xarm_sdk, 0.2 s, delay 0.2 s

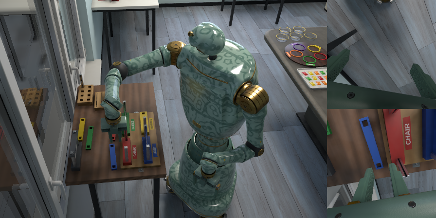R 575 -119 931, 0 -1 -100, -84 55 0, 28. L 317 233 685, 0 0 -100, -18 98 0, 110. Base. Camera 1097 776 2029, -50 -55 -67, -75 66 2
right.set_servo_cartesian([575.5, -118.7, 930.7, -179.9, -0.3, -123.2])
right.set_gripper_position(218)
left.set_servo_cartesian([317.4, 233.4, 685.3, 179.8, 0.1, -169.7])
left.set_gripper_position(850)
base.move(0.0, 0.0, 0.0)

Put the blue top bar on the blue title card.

right.set_servo_cartesian([585.3, -148.0, 859.8, -180.0, -0.3, -121.3])
right.set_gripper_position(303)
left.set_servo_cartesian([317.4, 233.5, 685.1, 179.8, 0.1, -169.7])
